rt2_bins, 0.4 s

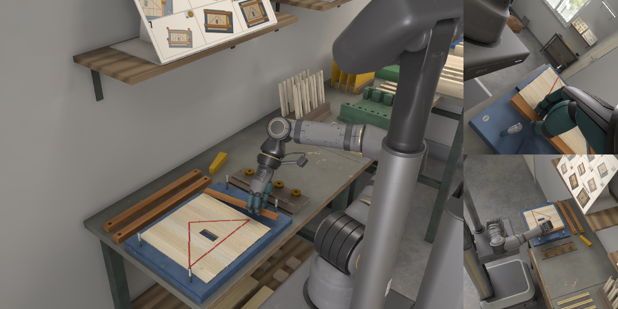R 342 -79 51, 0 0 -100, -5 100 0, 13, tips 13 27 105, 18 52 105, 4 53 105. Base. Camera -221 674 807, 56 -64 -53, -75 -66 -1

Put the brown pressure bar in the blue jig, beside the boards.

0 127 127 117 128 128 128 253 128 128 128 128 128 128 128 128 128 128 128 128
